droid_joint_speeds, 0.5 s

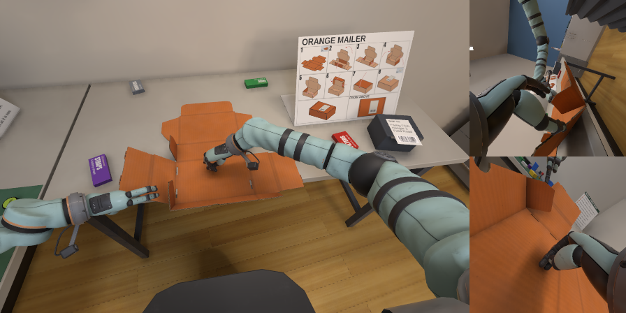R joints 54 30 -60 73 109 -53 -39, 493 -2 9, 2 17 -98, 10 98 17, 0, tips 10 54 96, 17 30 98, 4 34 99. L joints 29 80 -59 122 -12 16 34, 371 175 100, 47 -43 -77, 2 88 -48, 62, tips 12 -2 104, 18 -77 105, 3 -77 105. Torso joints 286. Base. Head -8 49. Camera 107 -8 586, 59 -10 -80, -15 -99 1

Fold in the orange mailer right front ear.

[0.00, 0.00, 0.00, 0.00, 0.00, 0.00, 0.00, 1.00, 0.001, -0.009, 0.006, -0.001, -0.002, 0.003, 0.000, 0.001, 0.002, 0.62, -0.12, -0.56, 0.44, 0.66, -1.27, 0.66, 0.22, 0.000, 0.000, 0.000, 0.000, 0.000, 0.000, 0.000, 0.000, 0.000, 0.000, 0.000, 0.000, 0.000, 0.00, 0.00]
